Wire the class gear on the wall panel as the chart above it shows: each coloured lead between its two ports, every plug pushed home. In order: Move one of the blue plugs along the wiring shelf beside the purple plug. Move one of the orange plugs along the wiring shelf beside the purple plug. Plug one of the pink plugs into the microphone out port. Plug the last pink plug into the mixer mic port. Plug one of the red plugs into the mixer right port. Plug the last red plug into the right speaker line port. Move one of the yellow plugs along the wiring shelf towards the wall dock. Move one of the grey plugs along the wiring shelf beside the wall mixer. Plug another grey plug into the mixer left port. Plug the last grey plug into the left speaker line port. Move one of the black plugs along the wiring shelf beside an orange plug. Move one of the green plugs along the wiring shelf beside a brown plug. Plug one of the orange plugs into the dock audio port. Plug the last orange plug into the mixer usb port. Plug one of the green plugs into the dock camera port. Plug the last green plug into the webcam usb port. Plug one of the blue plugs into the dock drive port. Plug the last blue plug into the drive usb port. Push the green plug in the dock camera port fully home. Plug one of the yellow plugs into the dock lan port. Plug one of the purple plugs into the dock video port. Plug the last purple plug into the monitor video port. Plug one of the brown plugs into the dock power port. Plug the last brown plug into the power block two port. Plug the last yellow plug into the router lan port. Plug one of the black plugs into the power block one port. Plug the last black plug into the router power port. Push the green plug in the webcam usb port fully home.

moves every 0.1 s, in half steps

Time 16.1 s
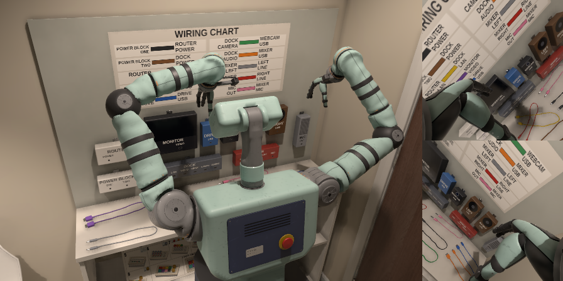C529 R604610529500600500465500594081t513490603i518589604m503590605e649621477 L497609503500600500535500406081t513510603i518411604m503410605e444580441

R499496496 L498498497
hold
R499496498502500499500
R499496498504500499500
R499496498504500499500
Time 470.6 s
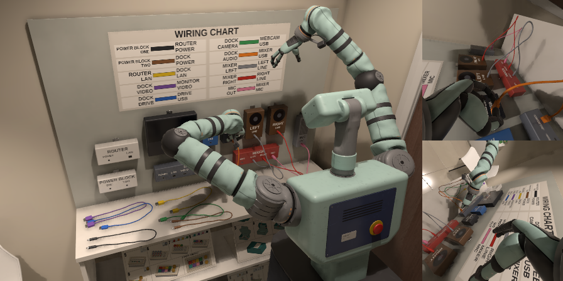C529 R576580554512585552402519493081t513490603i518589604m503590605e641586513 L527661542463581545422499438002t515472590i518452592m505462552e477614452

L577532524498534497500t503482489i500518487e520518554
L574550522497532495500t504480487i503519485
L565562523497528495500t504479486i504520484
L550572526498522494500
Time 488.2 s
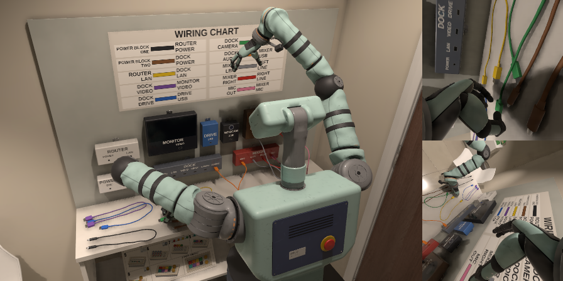C529 R535580539512585552402519492081t513490603i518589604m503590605e601586498 L453729494450586487524500403013t514479591i514443592m505463562e438636447

L502514499502502499500
L503510498
L502506499
hold
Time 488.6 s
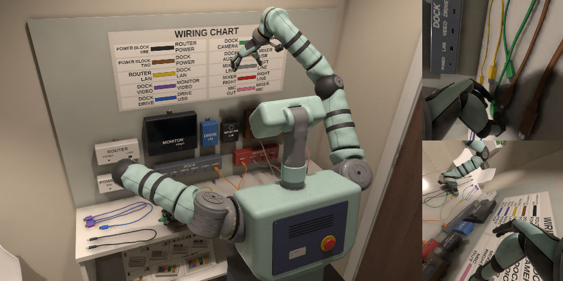C529 R536580539512585552402518492081t513490603i518589604m503590605e601586498 L453731494450586488523500403013t514479591i514443592m505463562e438639447

Li500499500
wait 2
Lt501495500i501505500
hold
Li500505500
Li500505500
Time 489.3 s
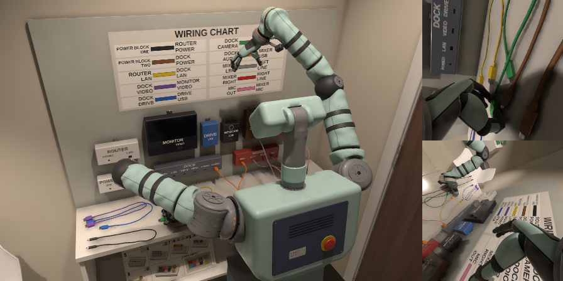C529 R536580539512585552402518492081t513490603i518589604m503590605e601586498 L453731494450586488523500403007t515475591i515447591m505463562e438639447

Lt500498500i500503500
Lt500501499i500502499
L501498497t500496497i501505497m500500498
Lt501492496i502509495m500500497
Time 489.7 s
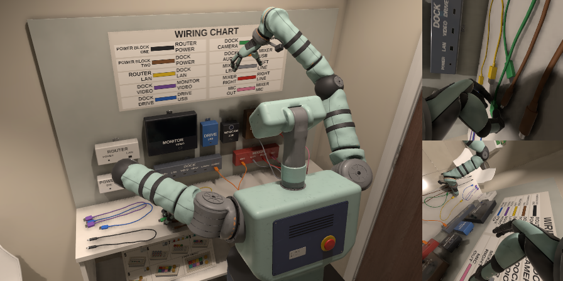C529 R536580540512585552402518492081t513490603i518589604m503590605e601586498 L453731494450586488523500403006t514475590i515449591m505463562e438639447

Lt501495497i501505497
Lt500498499i500502499m500500497
hold
Lm500500497
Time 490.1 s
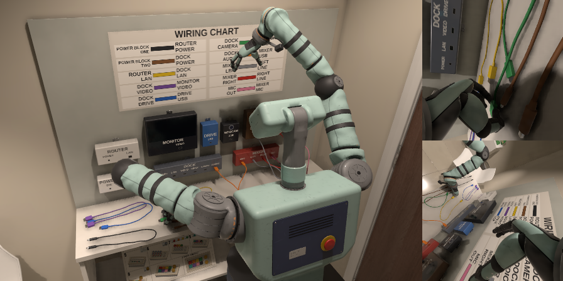C529 R536580539512585552402519492081t513490603i518589604m503590605e601586498 L453731494450586488523500403006t515474590i515449591m505463558e438639447

Lt501496499i501505499
hold
Lm500500498
L500496500
hold
